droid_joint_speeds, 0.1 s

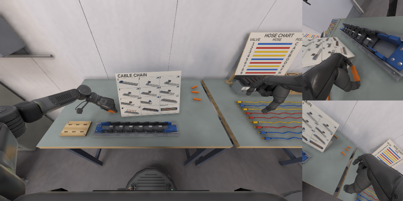R joints 145 100 -113 128 -96 87 -150, 328 -403 337, 0 0 -100, 100 0 0, 50, tips 15 3 124, 15 91 125, 7 44 74, -10 40 66, -22 39 59. L joints 72 51 -97 69 129 -55 -107, 503 281 33, 24 -4 -97, 19 98 1, 34, tips 15 -12 125, 14 -78 125, 7 -44 66, -10 -41 59, -21 -40 54. Torso joints 395. Base. Head 0 48. Camera 70 -1 625, 67 0 -74, 0 -100 0

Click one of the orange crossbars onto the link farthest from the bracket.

[-0.01, 0.01, -0.01, 0.01, -0.01, -0.01, 0.00, 0.48, 0.000, 0.000, 0.000, 0.000, 0.000, 0.000, 0.000, 0.000, 0.000, 0.000, 0.000, 0.000, 0.000, 0.000, 0.000, 0.17, 0.10, 0.02, 0.18, -0.07, -0.10, 0.19, 0.80, 0.000, 0.000, 0.000, 0.000, 0.000, 0.000, 0.000, 0.000, -0.014, 0.000, 0.000, 0.000, -0.001, -0.002, -0.010, 0.005, 0.000, 0.000, 0.00, 0.00, 0.00]
